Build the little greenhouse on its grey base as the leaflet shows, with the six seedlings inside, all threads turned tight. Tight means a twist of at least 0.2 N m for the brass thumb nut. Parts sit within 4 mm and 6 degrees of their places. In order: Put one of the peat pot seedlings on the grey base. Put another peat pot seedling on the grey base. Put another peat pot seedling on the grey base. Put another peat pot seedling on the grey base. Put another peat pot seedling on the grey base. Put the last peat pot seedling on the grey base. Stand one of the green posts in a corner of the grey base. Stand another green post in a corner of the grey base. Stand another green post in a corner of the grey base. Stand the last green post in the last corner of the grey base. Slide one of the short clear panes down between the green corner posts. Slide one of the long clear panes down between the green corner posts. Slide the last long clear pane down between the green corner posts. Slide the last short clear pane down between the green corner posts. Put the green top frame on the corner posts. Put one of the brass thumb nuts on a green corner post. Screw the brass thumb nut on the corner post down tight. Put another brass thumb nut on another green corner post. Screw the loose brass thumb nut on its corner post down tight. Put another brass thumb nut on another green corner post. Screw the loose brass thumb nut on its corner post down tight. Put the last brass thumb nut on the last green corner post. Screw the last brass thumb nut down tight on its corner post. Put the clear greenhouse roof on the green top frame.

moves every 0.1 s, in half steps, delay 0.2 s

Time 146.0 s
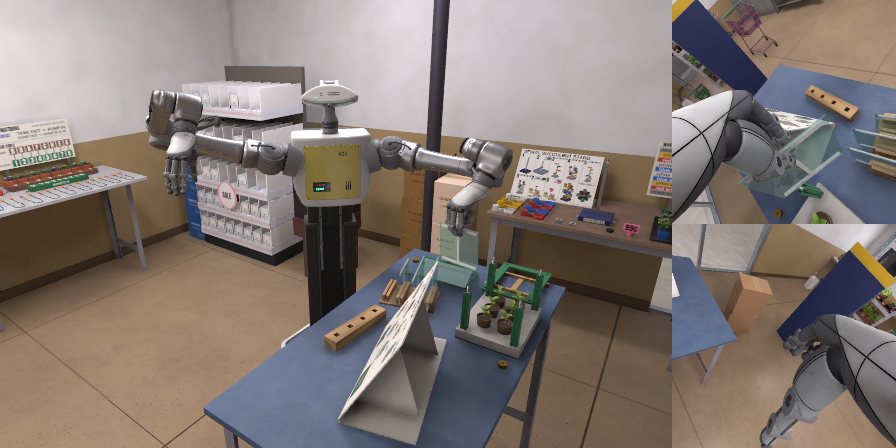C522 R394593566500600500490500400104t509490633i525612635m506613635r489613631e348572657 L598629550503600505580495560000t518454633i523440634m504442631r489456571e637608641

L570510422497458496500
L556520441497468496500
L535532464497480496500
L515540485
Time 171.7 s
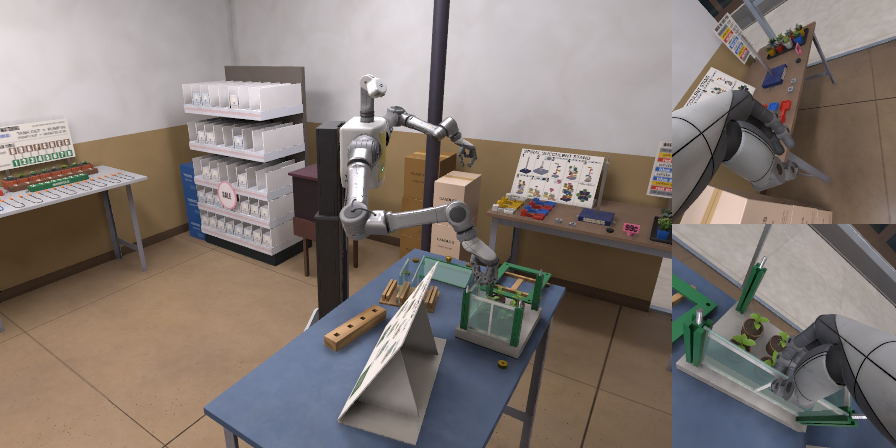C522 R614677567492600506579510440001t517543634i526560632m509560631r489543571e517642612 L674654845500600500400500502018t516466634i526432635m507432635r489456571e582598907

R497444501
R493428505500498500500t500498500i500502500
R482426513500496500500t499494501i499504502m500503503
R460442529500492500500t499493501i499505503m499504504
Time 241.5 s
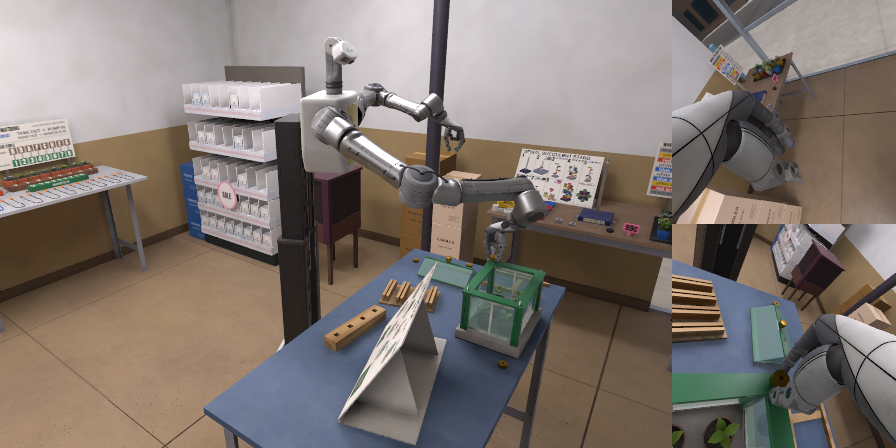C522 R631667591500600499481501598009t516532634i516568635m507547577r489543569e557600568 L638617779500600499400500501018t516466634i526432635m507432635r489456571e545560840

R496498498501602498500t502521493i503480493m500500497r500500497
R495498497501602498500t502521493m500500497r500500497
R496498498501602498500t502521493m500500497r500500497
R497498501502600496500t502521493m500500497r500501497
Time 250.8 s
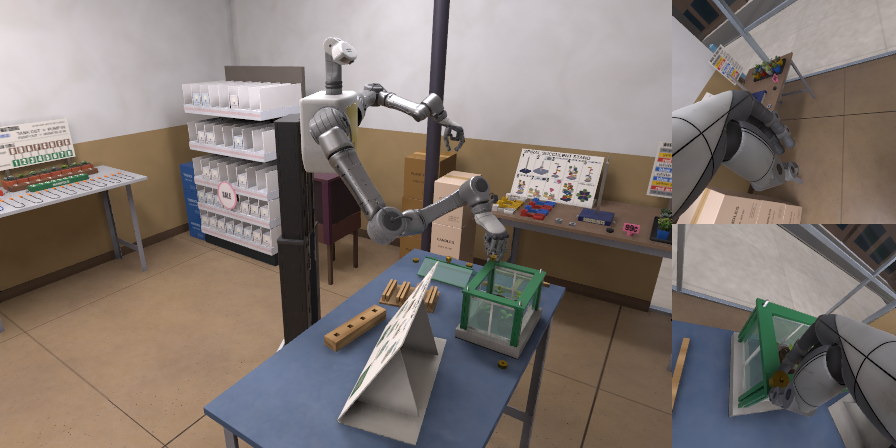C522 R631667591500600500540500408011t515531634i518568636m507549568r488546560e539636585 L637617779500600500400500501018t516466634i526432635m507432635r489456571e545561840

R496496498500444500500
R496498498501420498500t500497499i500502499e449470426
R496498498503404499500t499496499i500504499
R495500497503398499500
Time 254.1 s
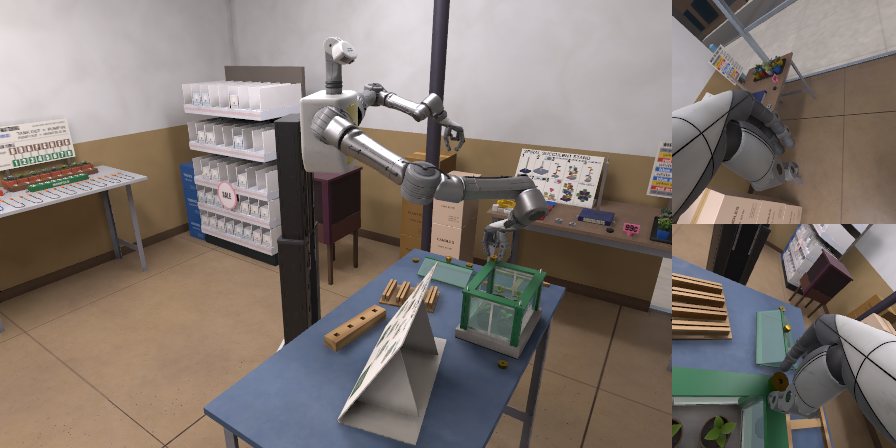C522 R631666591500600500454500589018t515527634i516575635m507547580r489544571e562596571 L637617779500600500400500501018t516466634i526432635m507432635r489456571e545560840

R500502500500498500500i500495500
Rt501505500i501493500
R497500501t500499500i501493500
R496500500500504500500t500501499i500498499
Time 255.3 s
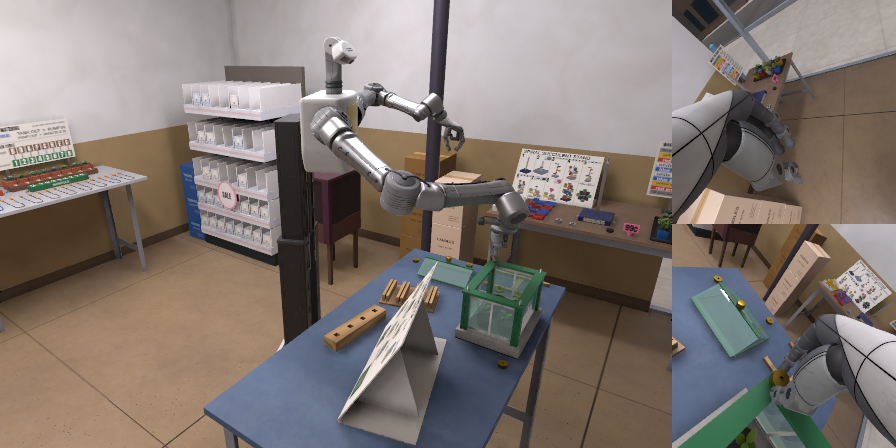C522 R631667591499600499537502593008t516534634i517568635m507548574r489544566e541600555 L637617779500600500400500501018t516466634i526432635m507432635r489456571e545560840

R497498501502592496500t502520494m500500497r500501497
R496498503500584496500t502520494m500500497r500501497e449544498
R496498503500586496500t502520493m500500497
R499498502500592496500t502520493m500501497r500501498
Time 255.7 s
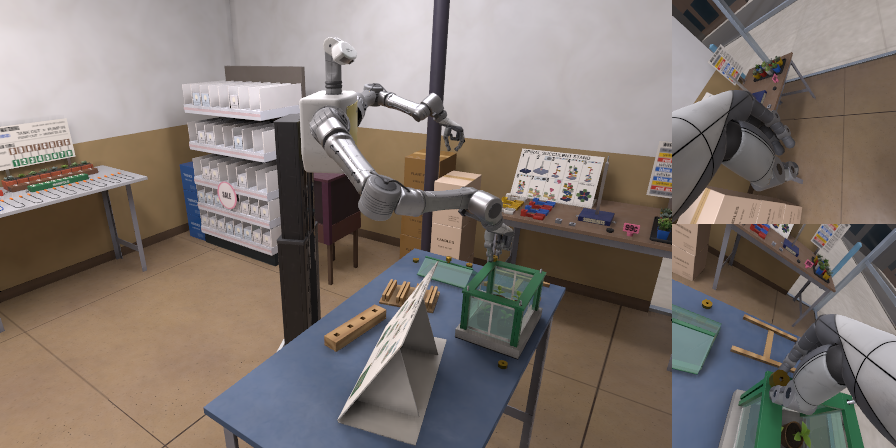C522 R631667591498600500587502549008t516534634i516568635m507548571r489545562e528603550 L637617779500600500400500501018t516466634i526432635m507432635r489456571e545561840

R499498502499596497500t502520493
R499498502498600499500t502519493r499501499
R499498502496602498500t502519493
R499498502496602498500t502519493
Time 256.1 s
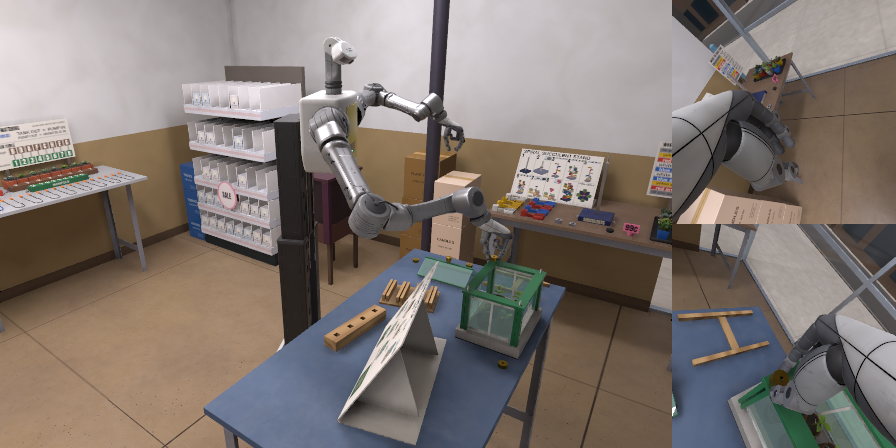C522 R631667591499600501596501471008t516534634i516569635m507549568r489546560e525620560 L637617779500600500400500501018t516466634i526432635m507432635r489456571e545561840

R498498499497602501500t502519494
R497498501497602501500t502519494e571540593
R497498501496580503500t502519494
R497496501496538503500t502519494
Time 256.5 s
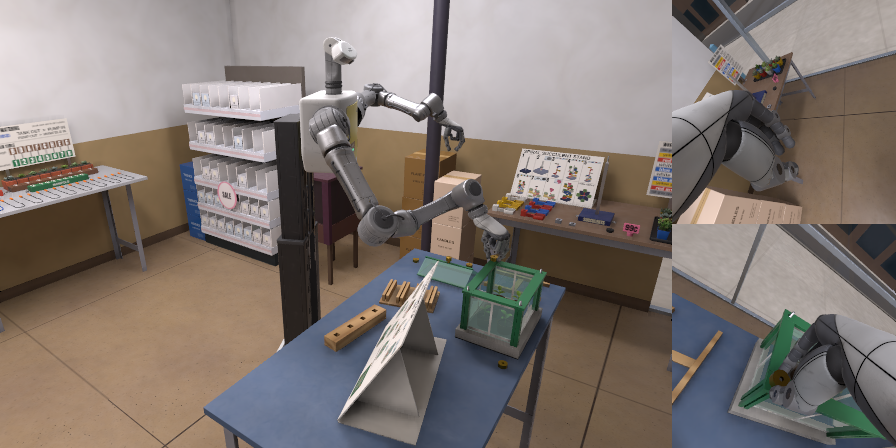C522 R631667591501600502557501418008t516534634i516568635m507549568r488546560e534633577 L637617779500600500400500501018t516466634i526432635m507432635r489456571e545561840

R497498501497510501500t502519494
Rt502519494
Rt502519494
Rt501510497i502490497
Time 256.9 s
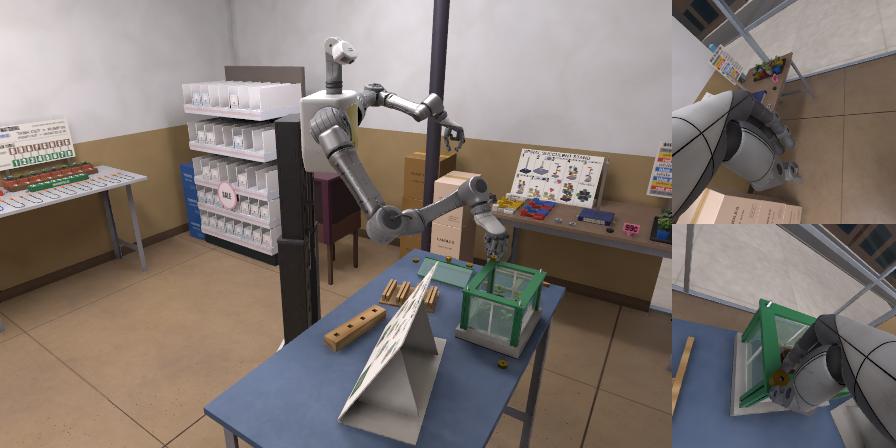C522 R631667591500600500542500409008t516534634i516568635m507549568r488546560e538634582 L637617779500600500400500501018t516466634i526432635m507432635r489456571e545561840

Rt500501500i500499500
R499496497500498500500t500499500i500501500
R497492496500496500500
R497492496500482500500t500499500i500501500
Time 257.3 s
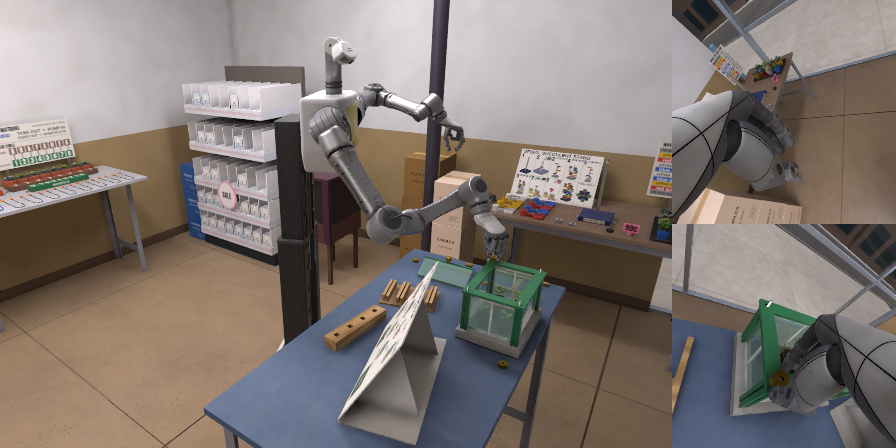C522 R631667591500600500543500410011t516532634i516570636m507549568r488546560e538634582 L637617779500600500400500501018t516466634i526432635m507432635r489456571e545561840

R497496496500458500500
R497498496500432500500t499496500i500504500e459472436
R496500498502412501500t499496499
R496498495503400499500i500502500
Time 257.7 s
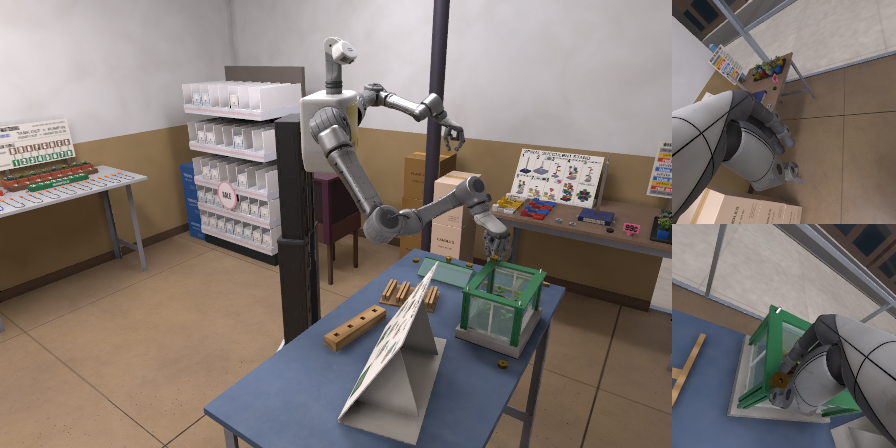C522 R631666591499600499574500432015t515530634i516572636m507549568r488546560e533631574 L637617779500600499400500501018t516466634i526432635m507432635r489456571e545561840

R496498498503396499500m500500501r500500501
R496498500503396499500m500499506r500498505e471424426
R496498498504398497500t500500501m500498508r501497507
R497496496505404498500m500498508r501497507
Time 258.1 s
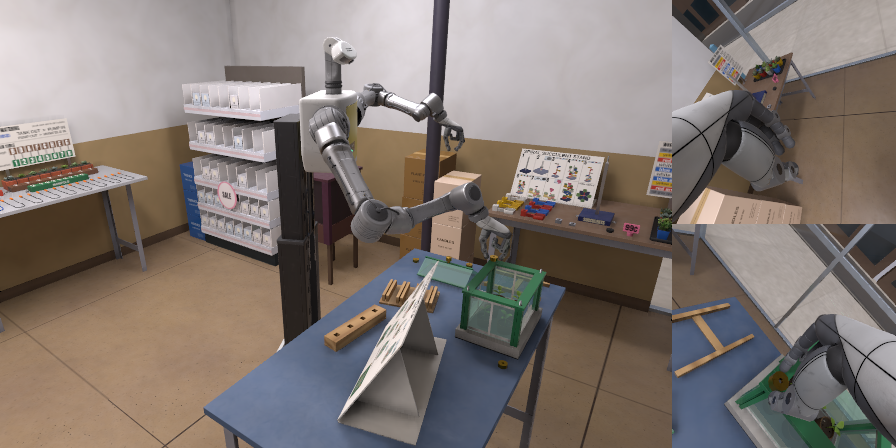C522 R631667591499600498600501493017t515527633i516574636m507548569r488546561e525618558 L637617779500600500400500501018t516466634i526432635m507432635r489456571e545561840

R499496497504412500500m500498504r501499506
R497496496504418500500m499499503r500500504
R497496496504420500500m499500502
R499496497502414501500e561476518
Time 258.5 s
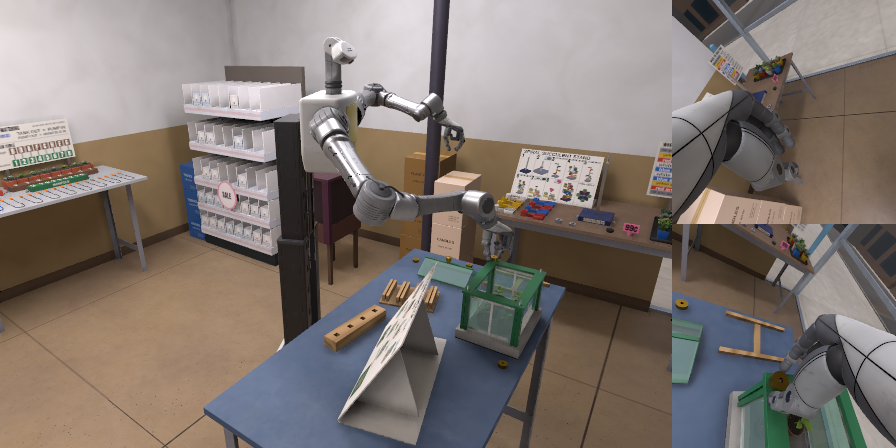C522 R631667591500600499582501557016t515527634i516574636m507546577r490543570e529600550 L637617779500600500400500501018t516466634i526432635m507432635r489456571e545561840

R499494502502404501500m500501502r500500501
R498494504504398502500
R499494502502396501500
R498496504501396503500m500501501
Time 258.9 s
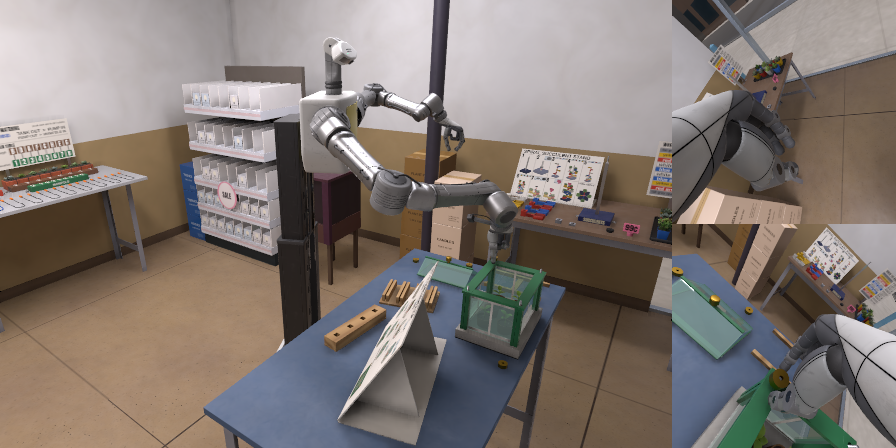C522 R631667590501600499526500596016t515527634i516574636m507546579r489543571e543597555 L637617779500600500400500501018t516466634i526432635m507432635r489456571e545561840

R498496504500396504500
R496496503498420504500
R496496503499460502500
hold
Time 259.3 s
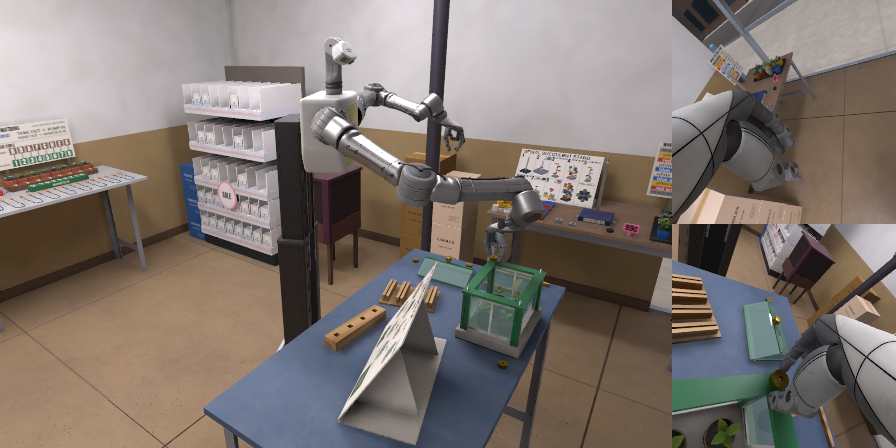C522 R631666591501600500454500589017t515527634i516574636m507547580r489543571e561596570 L638617779500600500400500501018t516466634i526432635m507432635r489456571e545561840

hold
hold
hold
R499502502t501503500i500498500
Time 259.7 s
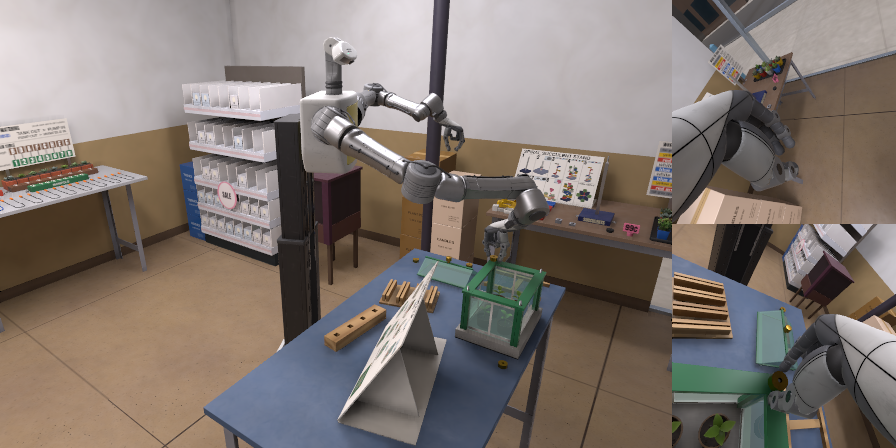C522 R631666591500600500453500588017t515527634i516574636m507547580r489543571e563596571 L637617779500600500400500501018t516466634i526432635m507432635r489456571e545560840

R499506502t501506500i500494500
hold
Rt501505500i500494500
R494498499500504500500t500501499i500498499
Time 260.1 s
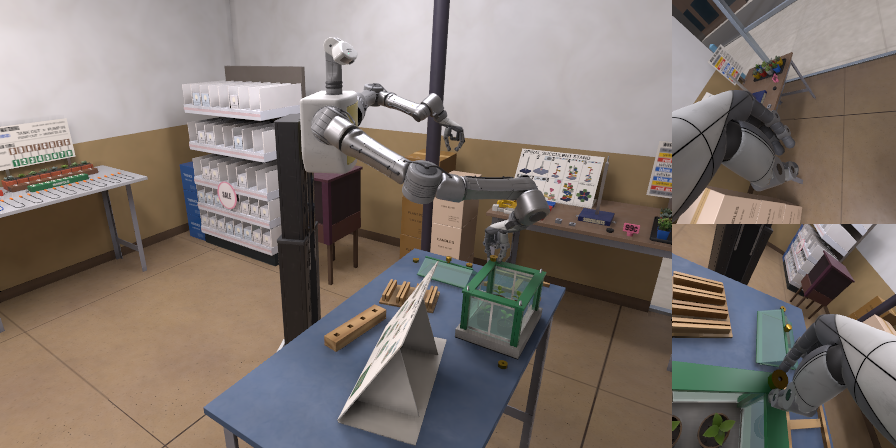C522 R632667591500600500453500588011t515532635i517570636m507547580r489543571e563596572 L637617779500600500400500501018t516466634i526432635m507432635r489456571e545560840

R496500500500512500500t501508497i501491497m500500499r500500499
R496500498500532500500t501516495i502484495m500500496r500500497e481502481
R496498498500556500500t502521493i503480493
R495498497500580500500t502521494r500500497
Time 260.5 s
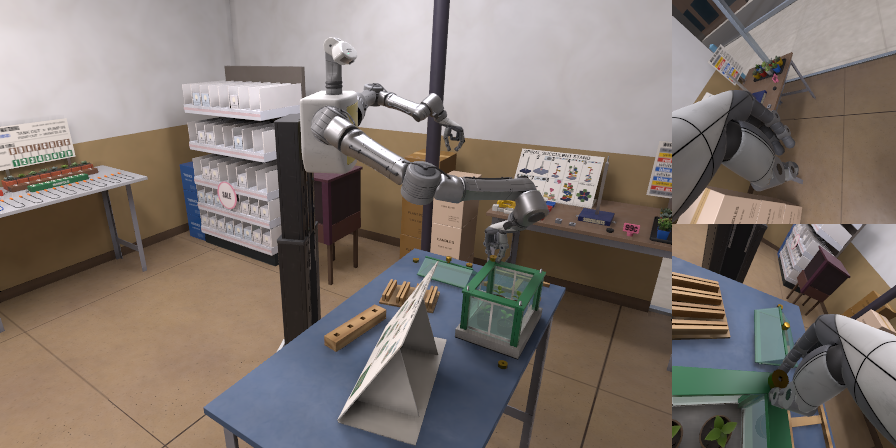C522 R631668591500600500463500593009t516532634i517568635m507547579r489543570e560596569 L637617779500600500400500501018t516466634i526432635m507432635r489456571e545560840

R495498497501598498500t502521494i503482494m500500497r500500497e414508432
R495498497502606496500t502520494m500500497r500500497
R495498497501606498500t502520494m500500497r500500497
R496498498501598498500t501520494m500500497r500501497
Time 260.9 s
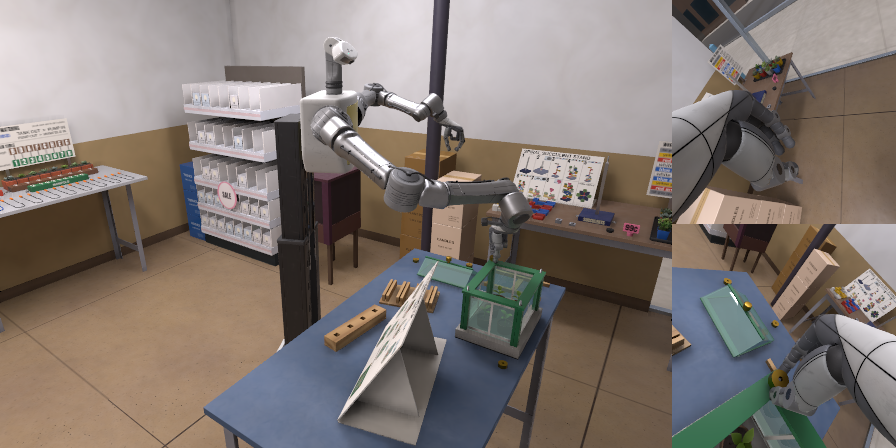C522 R631668591499600499540502592008t516533634i517567635m507547574r489543566e543597556 L637617779500600500400500501018t516466634i526432635m507432635r489456571e545560840

R497498501500592496500t501520494m500500497r500501497
R498498504500588496500t501520493m500500497r500501497
R498498504502584496500t501520493m500500497
R496498503502590496500t501520493m500501497r500501498
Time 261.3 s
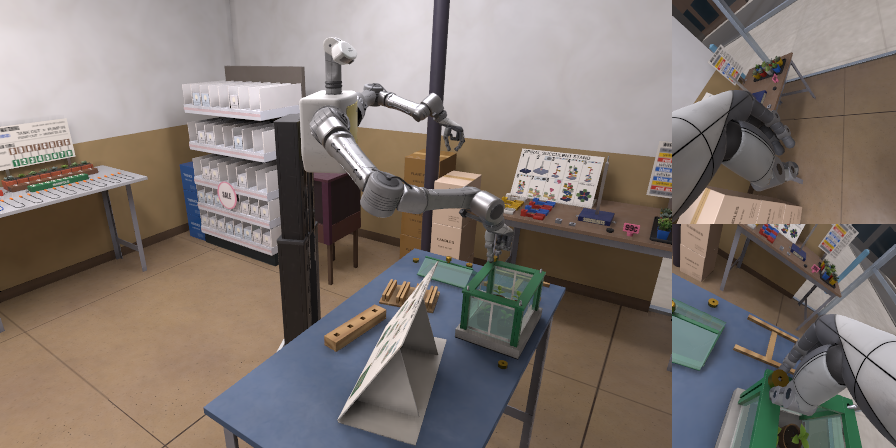C522 R631668590498600499585502553008t516533634i517567635m507547571r489544563e529599549 L637617779500600500400500501018t516466634i526432635m507432635r489456571e545561840

R496498503499598497500t501520493
R499498502497602496500t501519493i503481493r500502499
R499498502496606498500t501519493
R499498502498606499500t501519493
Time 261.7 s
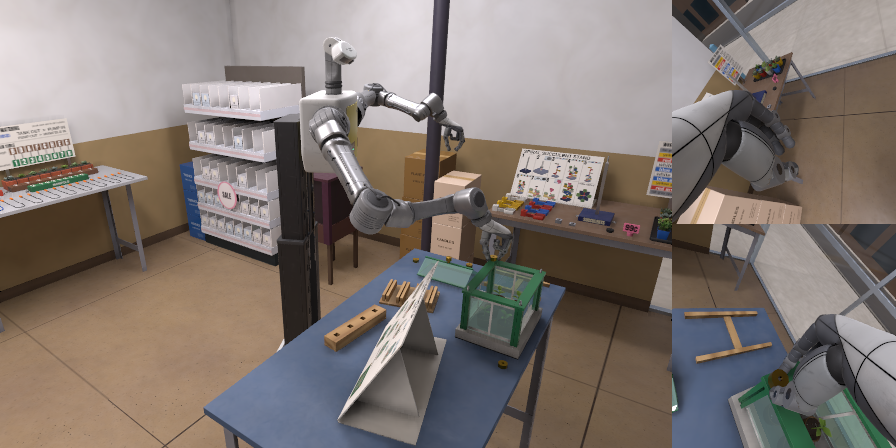C522 R631668591499600501597501476009t516533634i516568635m507548568r489546561e525616557 L637617779500600500400500501018t516466634i526432635m507432635r489456571e545561840

R499498502498606499500t501520494
R499498502497606501500t501520494
R499496502496600503500t501520494i503482494
R499496502496566503500t501520494
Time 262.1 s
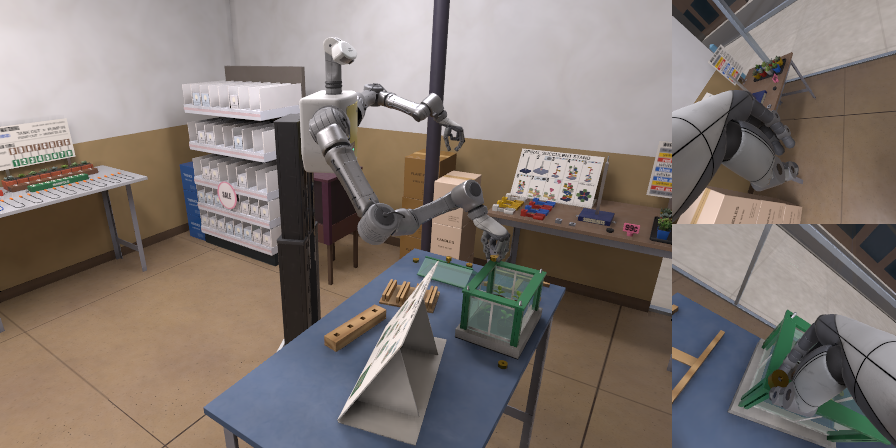C522 R631668591501600502559501419009t516533634i517567635m507548568r489547560e535631575 L637617779500600500400500501018t516466634i526432635m507432635r489456571e545561840

Rt501520494
R496498500497506501500t501520494
Rt501520494
Rt501520493
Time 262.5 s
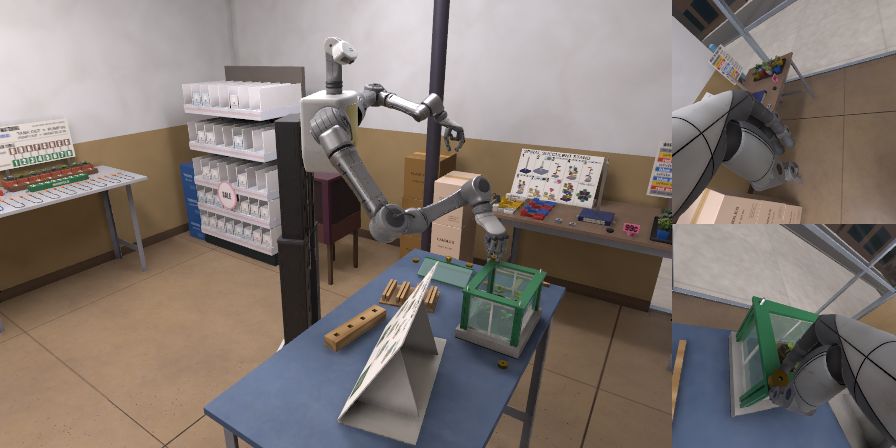C522 R631668591500600500533500406009t516533634i517568635m507548568r489547560e541633583 L637617779500600500400500501018t516466634i526432635m507432635r489456571e545561840

Rt501520493
Rt501516495i503485495
Rt500506499i501494499
R499496497t500499500i499500500
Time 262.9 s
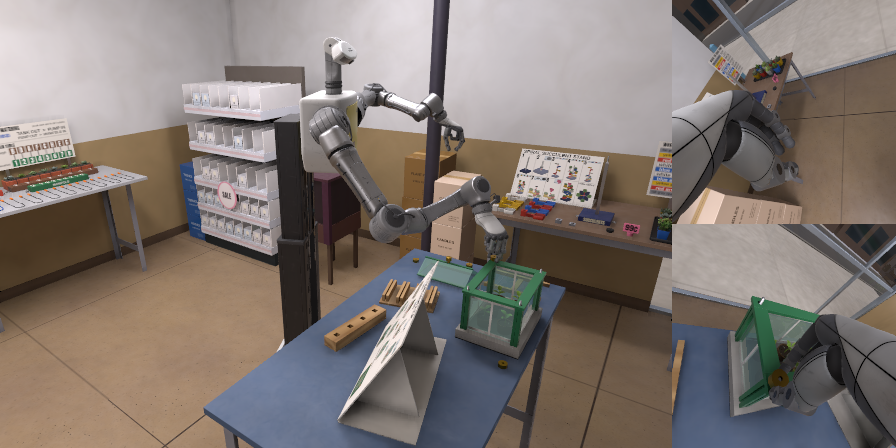C522 R631668591500600500533500406009t516533634i517568635m507548568r489547560e541633584 L637617779500600500400500501018t516466634i526432635m507432635r489456571e545561840

R499494497500498500500i499500500
R501492498500492500500t500499500i500500499
R500492500500472500500i500501500e487486468
R498496499501446498500t500498500i500503500e470478446
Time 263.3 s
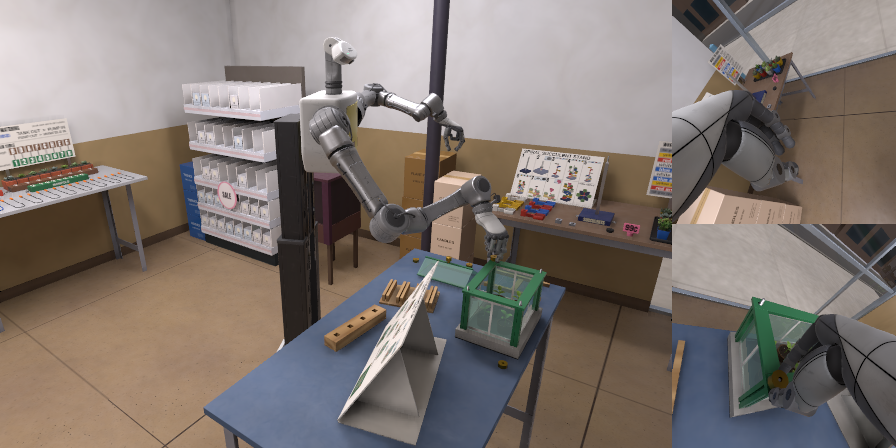C522 R632667591500600500538500407012t515531634i516569635m507548568r489547560e541633583 L637617779500600500400500501018t516466634i526432635m507432635r489456571e545561840

R496498495501422498500t499496500i500505500m500500502r500499503
R496498495503406499500t499496500i500504500m500500504r500498506
R496498498503398499500i500502500m500500506r500497507e446446418
R496498500503396499500t500499500m500500506r500498507
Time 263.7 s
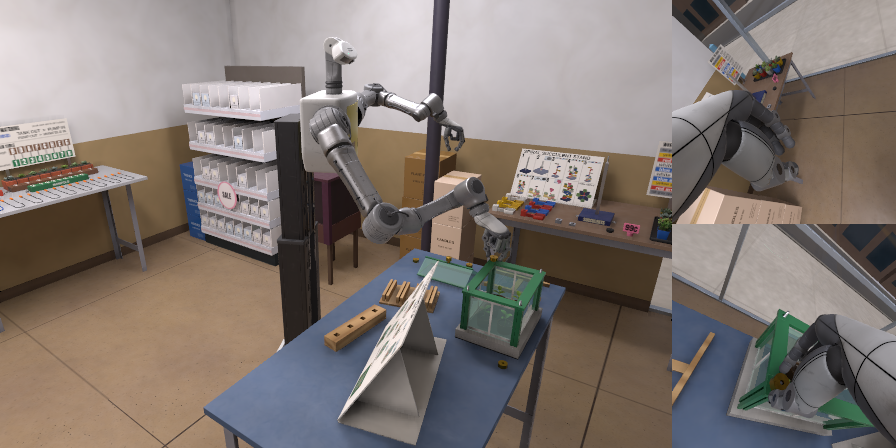C522 R632666591499600499578500438017t515527634i516574635m507548570r489545563e532627569 L637617779500600500400500501018t516466634i526432635m507432635r489456571e545561840

R496498498503396499500r500499505
R498498499503396499500t500501500
R498496499504404497500m500500502
R497494496505412498500m500500502r500500501
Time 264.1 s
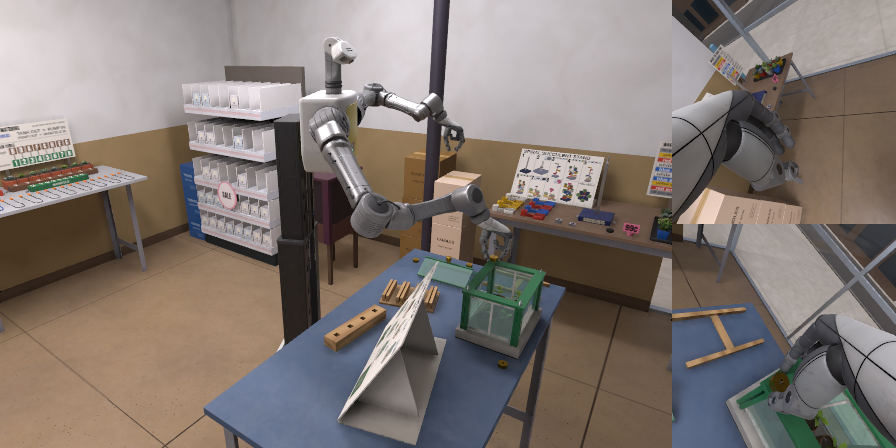C522 R631667591499600498599502511018t515527634i516574636m507548575r489543570e525611554 L637617779500600500400500501018t516466634i526432635m507432635r489456571e545561840

R497496496504418500500m499500502
R499496497502422501500m499500502
R499496497502418501500
R498494499502410501500m500500502
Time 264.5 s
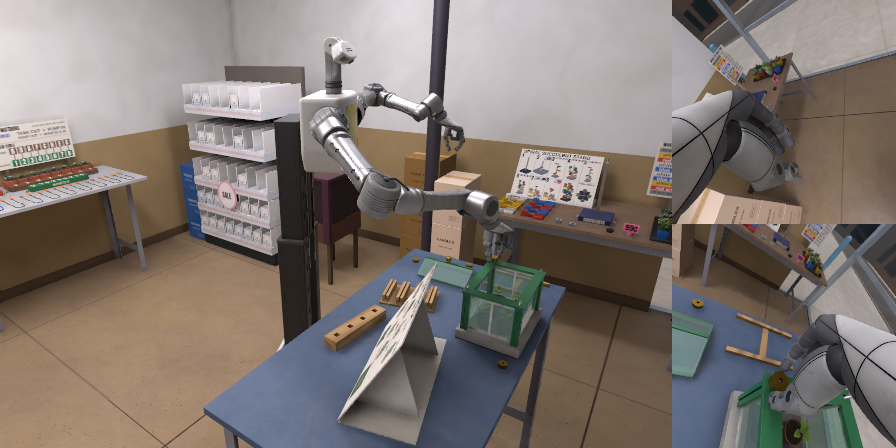C522 R631667591500600498574501567017t515527634i516574636m507548578r489543571e532596549 L637617779500600500400500501018t516466634i526432635m507432635r489456571e545561840

R498494504504402502500
R498494504504398502500m500500502
R500496504502396501500m500499501
R498496504501398503500
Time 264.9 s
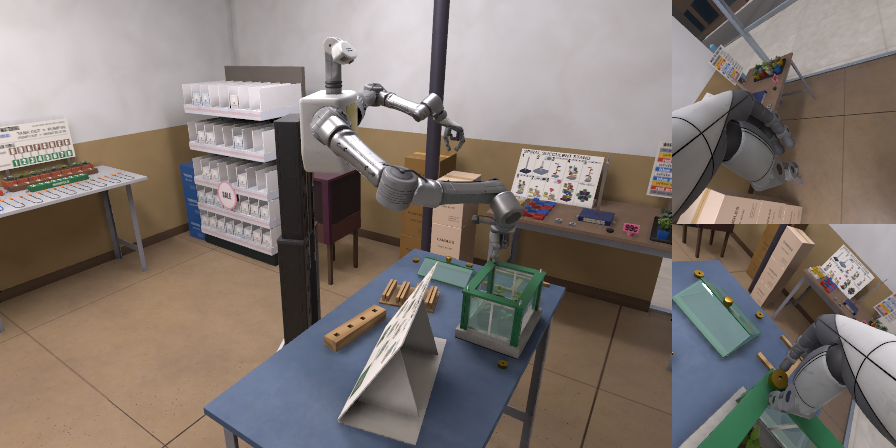C522 R631667590501600500512500599017t515527634i516574636m507548579r489543571e547595558 L637617779500600500400500501018t516466634i526432635m507432635r489456571e545561840

R498496504500430504500
R496494503498472504500
hold
R495498497
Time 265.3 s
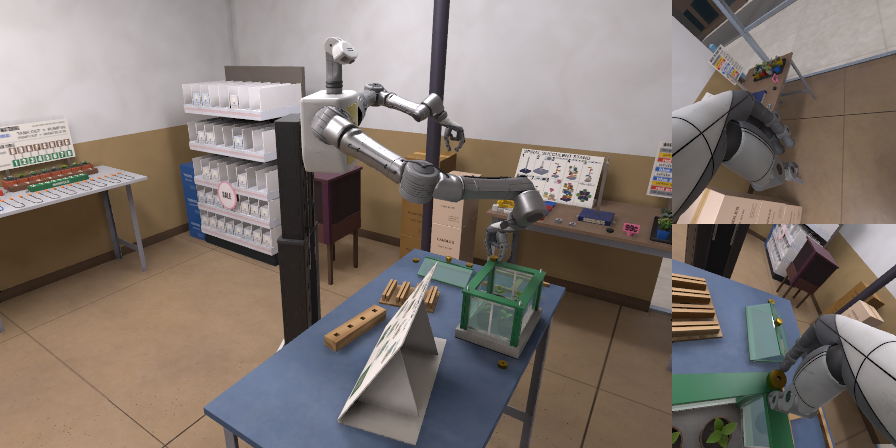C522 R632666591500600500463500593017t515527634i517574636m507547580r489543571e561594569 L638617779500600500400500501018t516466634i526432635m507432635r489456571e545560840

hold
Rt501502500i500498500
R497504501t501505500i500495500
R495508502t501506500i500495500
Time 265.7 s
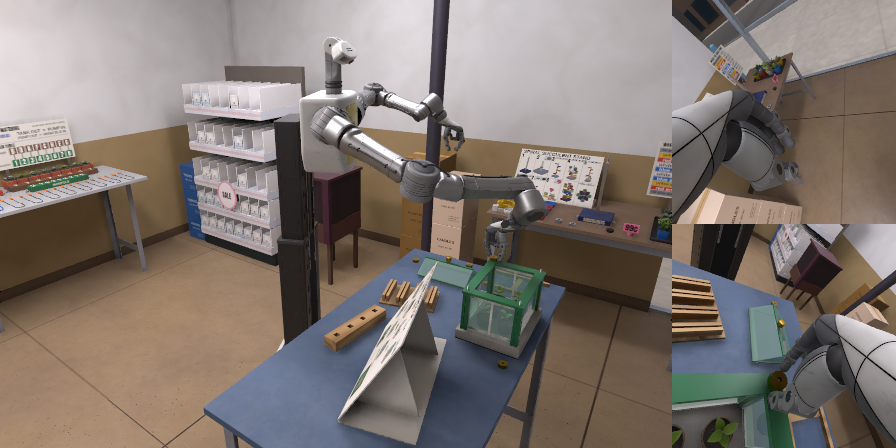C522 R632667591500600500463500593015t515528634i517573636m507547580r489543571e561594569 L637617779500600500400500501018t516466634i526432635m507432635r489456571e545560840

R494506499t501505500i500494500
Rt500500499i500494500
R496498498501502498500t500503499i500496499
R496498498500508500500t501511497i501490497m500500498r500500498
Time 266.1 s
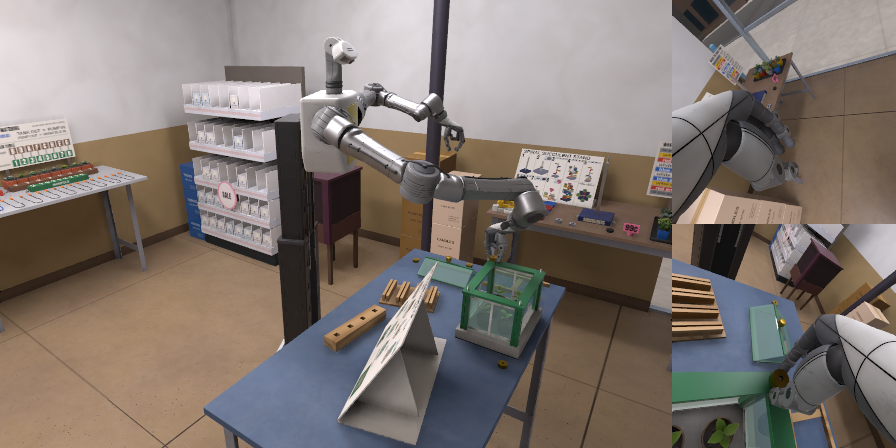C522 R631668591500600500463500593010t515531634i516569636m507547580r489543571e561595569 L637617779500600500400500501018t516466634i526432635m507432635r489456571e545560840

R496498498500528500500t502520494i503484494m500500496r500500497
R496498498500552500500t502522493i503482493r500500497
R495498497501576498500t502522493i503481493m500500497r500500497e437504444
R495498497501594498500t502521493m500500497r500500497
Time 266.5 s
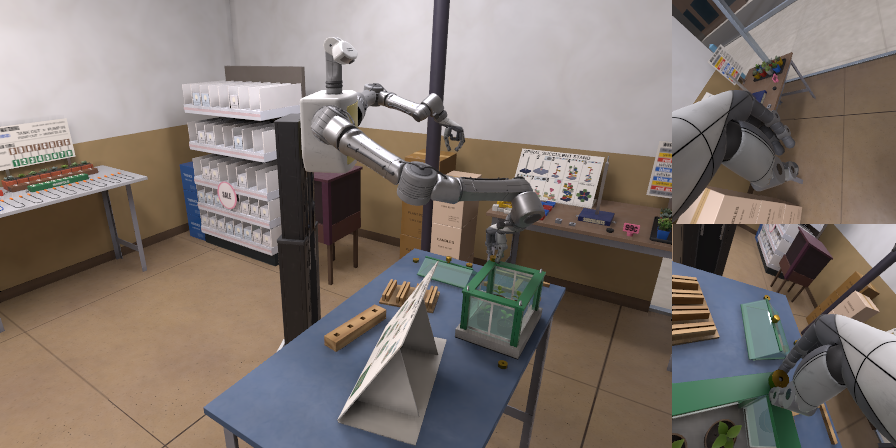C522 R631668591499600499483500599008t516533634i517567635m507547577r489543569e555596565 L638617779500600499400500501018t516466634i526432635m507432635r489456571e545560840

R495498497501602498500t502521494m500500497r500500497
R496500498499602497500t502521494m500500497r500500497
R496500498501596498500t502521494m500500497r500501497
R496498500502590496500t502521493m500500497r500501497
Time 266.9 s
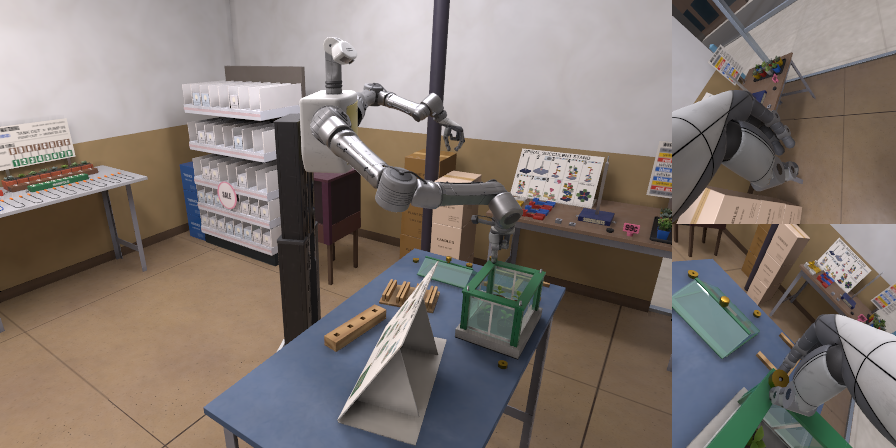C522 R631668590499600498552502585008t516533634i517567635m507547573r489543565e538595552 L637617779500600500400500501018t516466634i526432635m507432635r489456571e545560840

R496498503502584496500t502521493m500500497r500501497
R496498503500580496500t502521493m500500497r500501498
R496498503500586496500t502521493m500501498r500501498
R496498503499596497500t502521493m500501498r500501499
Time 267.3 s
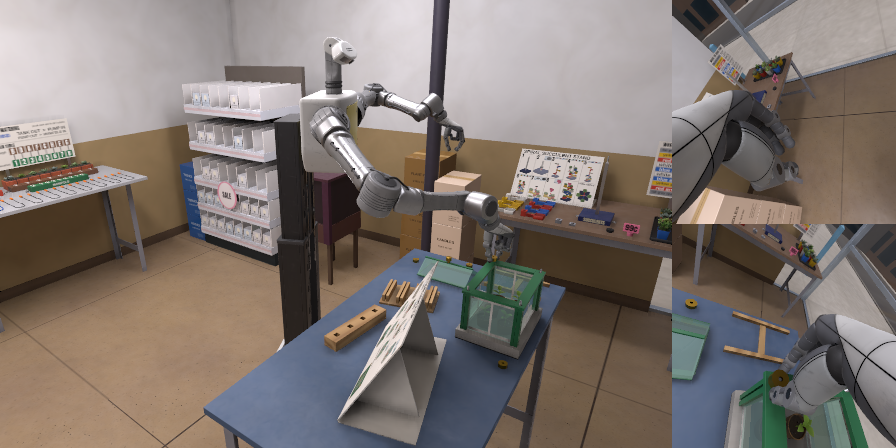C522 R631668590498600500595502530008t516533634i517567635m507547569r489545561e528600549 L637617779500600500400500501018t516466634i526432635m507432635r489456571e545561840

R499498502499600497500t502521493r500502499
R500498500496604498500t502521493m500501499
R500498500496604498500t502521493
R499498502498604499500t502521493
